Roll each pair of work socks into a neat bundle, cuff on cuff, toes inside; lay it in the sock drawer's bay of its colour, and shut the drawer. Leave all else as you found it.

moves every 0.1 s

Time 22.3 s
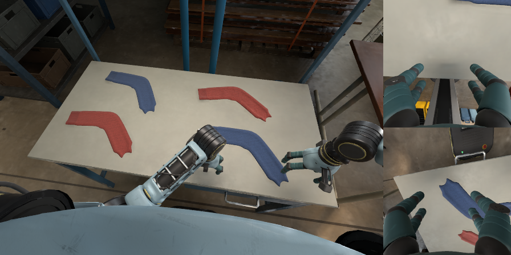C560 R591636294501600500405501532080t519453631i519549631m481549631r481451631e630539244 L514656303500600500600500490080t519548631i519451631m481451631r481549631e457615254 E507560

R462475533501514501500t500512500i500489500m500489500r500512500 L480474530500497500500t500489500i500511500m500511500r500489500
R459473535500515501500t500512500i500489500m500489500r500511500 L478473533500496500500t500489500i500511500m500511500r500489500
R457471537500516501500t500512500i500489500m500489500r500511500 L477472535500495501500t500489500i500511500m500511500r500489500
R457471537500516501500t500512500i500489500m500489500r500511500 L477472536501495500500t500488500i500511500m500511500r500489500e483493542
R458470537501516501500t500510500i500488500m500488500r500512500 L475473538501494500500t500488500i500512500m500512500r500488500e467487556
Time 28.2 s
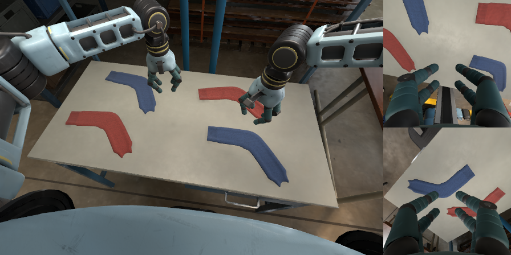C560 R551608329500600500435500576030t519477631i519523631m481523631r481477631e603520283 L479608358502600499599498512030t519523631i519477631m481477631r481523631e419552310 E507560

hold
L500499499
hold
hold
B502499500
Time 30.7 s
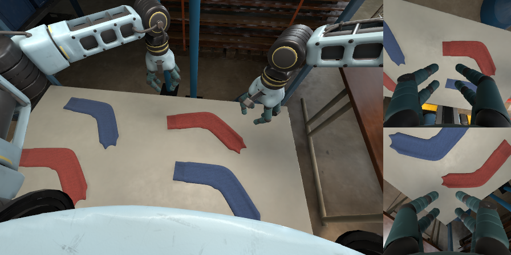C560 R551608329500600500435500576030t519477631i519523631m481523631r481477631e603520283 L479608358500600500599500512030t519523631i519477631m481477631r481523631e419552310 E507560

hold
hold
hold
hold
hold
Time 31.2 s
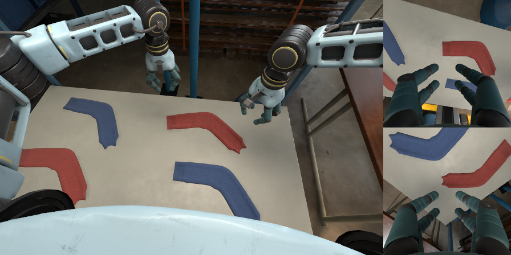C560 R551608329500600500435500576030t519477631i519523631m481523631r481477631e603520283 L479608358500600500599500512030t519523631i519477631m481477631r481523631e419552310 E507560

hold
R500501499 L500501499
R500505498e499506501 L500504498e501506501
R500511498e499513501 L499511498e501512501
R500519498e500521501 L500519498e502520501
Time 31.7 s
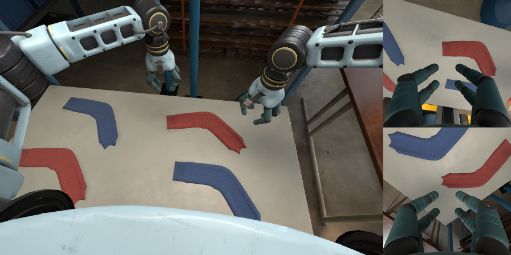C560 R551608329500600500435500576030t519477631i519523631m481523631r481477631e603520283 L479608358500600500599500512030t519523631i519477631m481477631r481523631e419552310 E507560

R500525499e499525502 L500525499e502525501
R500531499e498529503 L500531499e502529501
R500532499e498530503 L500531499e502530500
R500529499e499529502 L500529499e501529501
R500526499e499528501 L500526499e502527501
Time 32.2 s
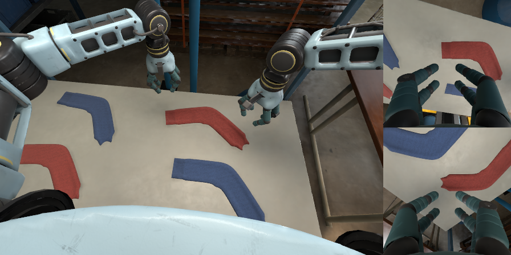C560 R551610329500600500435500576030t519477631i519523631m481523631r481477631e603520283 L479610358500600500599500512030t519523631i519477631m481477631r481523631e419553310 E507560

R500525499e500528501 L500526499e502527501
R500525499e500527501 L500525499e501526501
R500525499e499527501 L500525499e501526500
R500525499e499527501 L500525499e501527500
R500526499e499527501 L499526498e501527500
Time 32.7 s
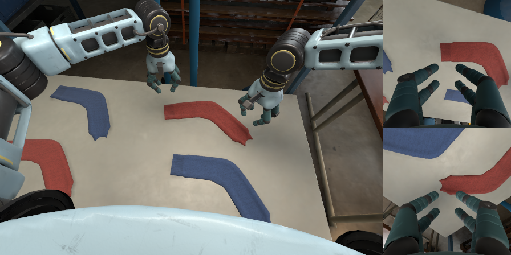C560 R551609329500600500435500576030t519477631i519523631m481523631r481477631e603520283 L479610358500600500599500512030t519523631i519477631m481477631r481523631e419552310 E507560

R499525498e499527501 L499525498e501527500
R500526498e499528501 L500526499e501527501
R500527499e499529501 L500527499e502528501
R500528499e500530501 L500528499e502529501
R500528499e499529501 L500527499e501528500
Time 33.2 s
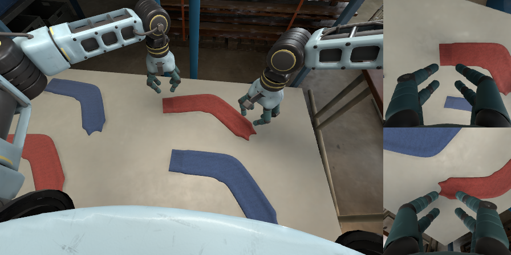C560 R551609329500600500435500576030t519477631i519523631m481523631r481477631e603520283 L479609358500600500599500512030t519523631i519477631m481477631r481523631e419552310 E507560

R500524499e500528500 L500524499e501527501
R500518499e500524499 L500518499e501524501
R500511499e501517499 L500511499
hold
hold
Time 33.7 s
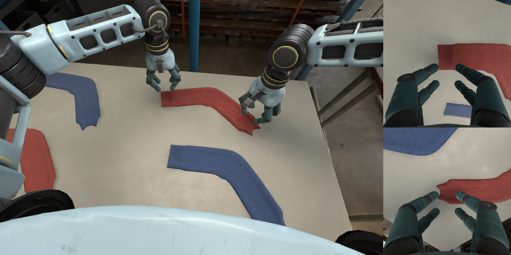C560 R551607329500600500435500576030t519477631i519523631m481523631r481477631e603520282 L479608358500600500599500512030t519523631i519477631m481477631r481523631e419552310 E507560

hold
hold
R502499499
R510497500501501499500
R522494502502502498500e507494490
R535491503503504497500e511490483
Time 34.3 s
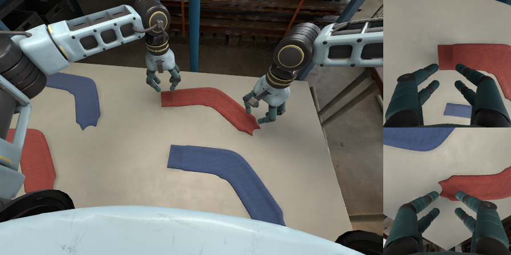C560 R556606330501600501436500577030t519477631i519523631m481523631r481477631e605519281 L479608358500600500599500512030t519523631i519477631m481477631r481523631e419552310 E507560

R547488502504505497500e516488475
R557485499505507497500e521488467
R565483495506508498500e525489459
R568483489506509500500e527493452
R567486483506509502500e528499447
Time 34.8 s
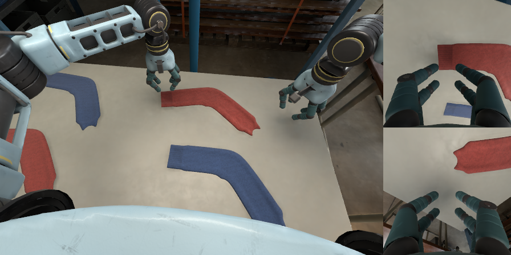C560 R581600329503600509444494583030t519477631i519523631m481523631r481477631e614515266 L479608358500600500599500512030t519523631i519477631m481477631r481523631e419552310 E507560

R560491477505508505500e528507443
R550497473505506509500e527516442
R534504471506504513500e526527444
R516512472506501516500e524539448
R496518477507499519500e520550458
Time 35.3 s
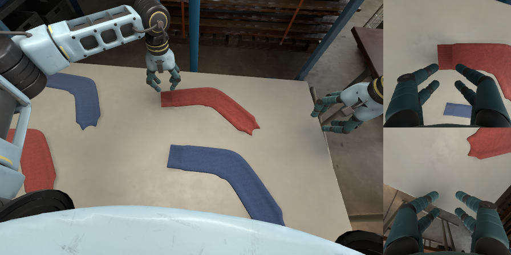C560 R598601319486597518453478585030t519477631i519523631m481523631r481477631e627523241 L479608358500600500599500512030t519523631i519477631m481477631r481523631e419552310 E507560

R480522484506497520500e516559470
R468522493504497520500e512564484
R461523500500498518500
R457522507496499515500e502569517
R455522511492499511500e496564531
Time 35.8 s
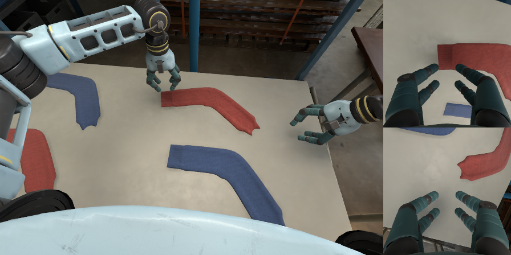C560 R584611318460590519459464584030t519477631i519523631m481523631r481477631e631549235 L479608358500600500599500512030t519523631i519477631m481477631r481523631e419552310 E507560

R451518515490497506500e491553544
R448514517490494500500e486540555
R449509517491492495500e482527560
R452504516492490490500e479514562
R458500515494490486500e477502561
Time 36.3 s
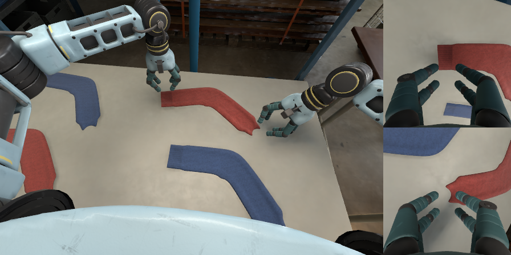C560 R563616324462593501449478584030t519477631i519523631m481523631r481477631e626566256 L479608358500600500599500512030t519523631i519477631m481477631r481523631e419552310 E507560

R465497514497490483500e476493557
R473495514499491481500e476486551
R481493513501493481500e477483543
R487492511502494482500e478483536
R492492510502496484500e482483528
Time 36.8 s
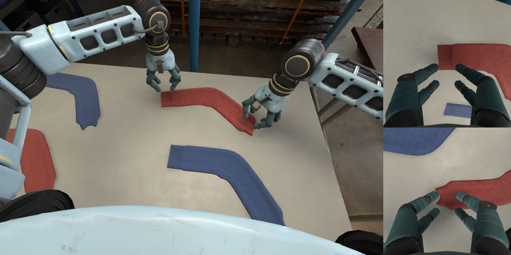C560 R554614330489599498436494577030t519477631i519523631m481523631r481477631e616561276 L479608358500600500599500512030t519523631i519477631m481477631r481523631e419552310 E507560

R495493508502497487500e485484522
R497494505502498490500
R499496503502499494500
hold
hold
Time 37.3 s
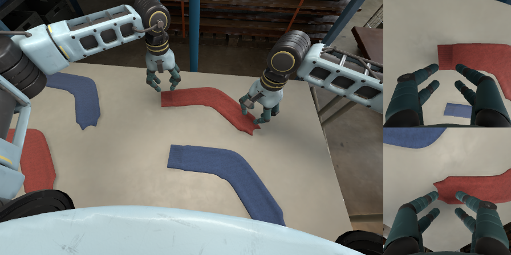C560 R553612332500600500434500576030t519477631i519523631m481523631r481477631e612556282 L479608358500600500599500512030t519523631i519477631m481477631r481523631e419552310 E507560

hold
R499511499 L499517502
R499523499 L499534504
R499531499 L500545506
R500531499 L500543505
R500525499 L500534503501499500500
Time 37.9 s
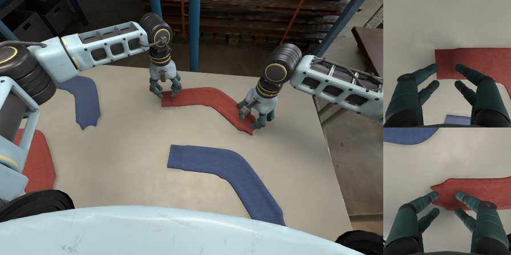C560 R553621332500600500434500575030t519477631i519523631m481523631r481477631e611560282 L479620360500600499599500513030t519523631i519477631m481477631r481523631e421557310 E507560

R500520498 L499524500
R500515498 L499516499
R500511498 L499511499
R500507499 L500507499
hold
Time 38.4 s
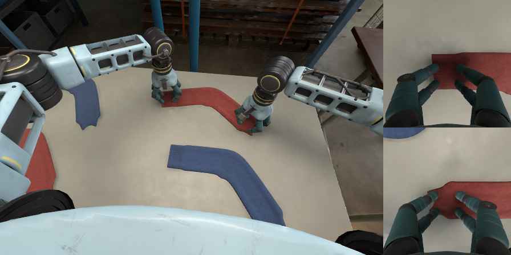C560 R553628332500600500434500575030t519477631i519523631m481523631r481477631e610563282 L479627361500600500599500513029t519523631i519477631m481477631r481523631e422560310 E507560

hold
Rt500505500i500495500m500494500r500505500 Lt500494500i500505500m500505500r500495500
hold
Rt500505500i500495500 Lt500494500i500505500
Rt500505500i500495500m500494500r500505500 Lt500494500i500505500m500505500r500495500
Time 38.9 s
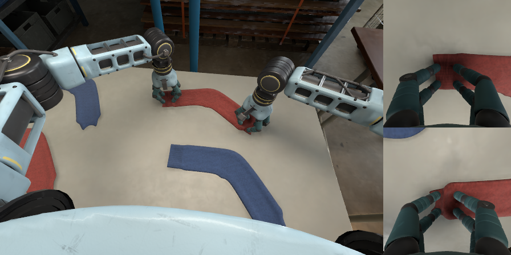C560 R553628332500600501434499575021t519481631i519519631m481519631r481481631e610563283 L479627361500600501599500513020t519518631i519481631m481481631r481519631e422560311 E507560

Rt500505500i500495500m500495500r500505500 Lt500494500i500505500m500504500r500495500
Rt500505500i500495500m500495500 Lt500494500i500505500m500504500
Rt500505500i500495500m500495500r500505500 Lt500494499i500505500m500504500r500495500
Rt500505500i500495500m500495500r500505500 Lt500494499i500505500m500504500r500496500
Rt500505500i500495500m500495500 Lm500504500r500496500
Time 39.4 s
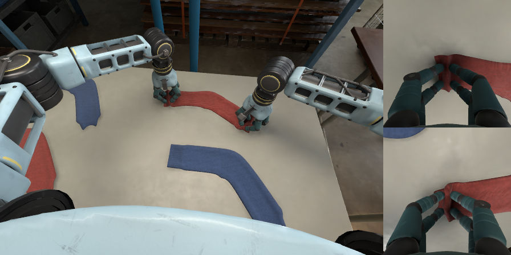C560 R553628333500600501434499575008t519488631i519513631m481514631r481487631e610563283 L479628361500600501599500513007t519510631i519487631m481486630r481513631e422560311 E507560

Rt500505500i500495500m500495500r500505500 Lt500495500i500504500r500496500
Rt500505500i500495500m500495500r500505500 Lt500496500i500504500m500504500r500496500
Rt500505500i500495500m500495500 Lt500495500i500504500r500496500
Rt500506500i500495500m500494500r500505500 Lt500494500i500505500m500499500r500496500
Rt500501500i500499500m500494500r500505500 Lt500499499i500501500r500495500
Rt500501499i500499499m500493499r500506500 L499504500499500500500t500500499i500500499r500495500
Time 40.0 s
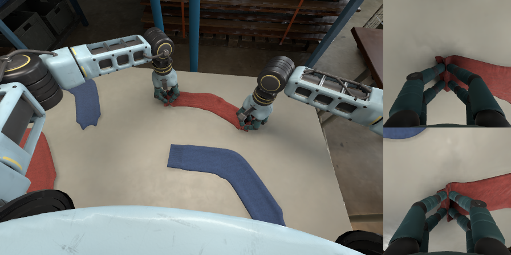C560 R553627333500600501434499575001t519493633i519510632m481510633r481492632e610563283 L479627361500600501599500513001t518506632i519489632m481488631r481508631e422560311 E507560

Rm500498499r500507500 Lt500495498i500505498m500503499r500497499
Rt500505498i500495498m500494497r500505498 Lt500492497i500510496m500509497r500493496
Rt500508497i500490496m500489495r500509495 Lt500489496i500515494m500513495r500489494
Rt500511496i500485494m500483493r500513493 Lt500489495i500516494m500513495
Rt500511495i500484493m500482492r500515492
hold
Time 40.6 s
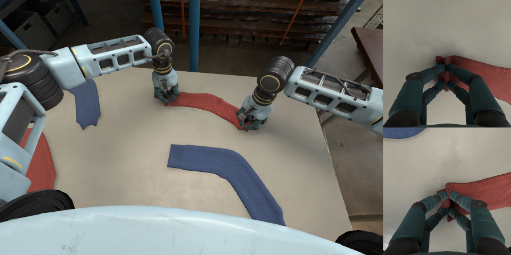C560 R553627333500600501434499575000t519494632i519510632m481509632r481493632e610563283 L479627361500600500599500513000t518505631i519489631m481490630r481507631e423560311 E507560

hold
R500487504t500511495 L503487502r500488494
R499470508e498485506 L507470504
R498457510 L509457505
R495454507 L506455502
R488461502 L497460499500501500500
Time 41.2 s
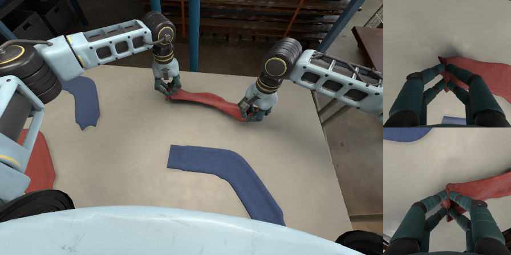C560 R552616335500600500434500575000t519494632i519510632m481509632r481493632e610557284 L481616362500600500599500513000t518506632i519489632m481490630r481507631e424556311 E507560

R479468499500501500500 L487467499
R470473497500502500500 L477473498500502500500
R463475495500503500500 L471475498500503500500
R457476494500503500500 L465476497500503500500
R453478492500504500500 L461477496500504500500
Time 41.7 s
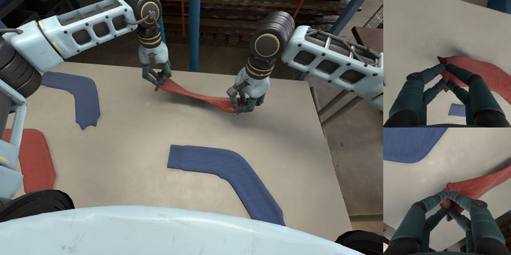C560 R540604334500600500437500577000t519494632i519510632m481509632r481493632e603554290 L473604362500600501599500510000t518506632i519489632m481490630r481507631e416550309 E507560

R449479491500504500500 L456480495499504500500
R445481489500504500500e462490522 L452481494499504500500
R441484488500504500500 L447484494499504500500e469494481
R442487487500504500500 L447487493500504501500e471493478
R458491490500503501500 L462491495500503501500
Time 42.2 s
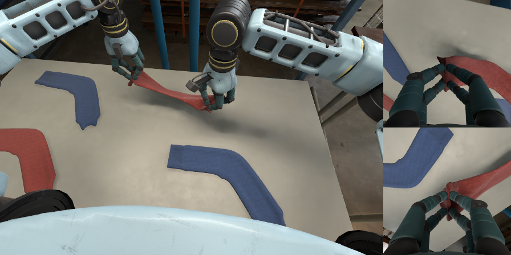C560 R517596329501600500441500581000t519494632i519510632m481509632r481493632e586549299 L452596359501600500600499504000t518506632i519489632m481490630r481507631e403548300 E507560

R478496493 L480496496
hold
R502500499
hold
hold
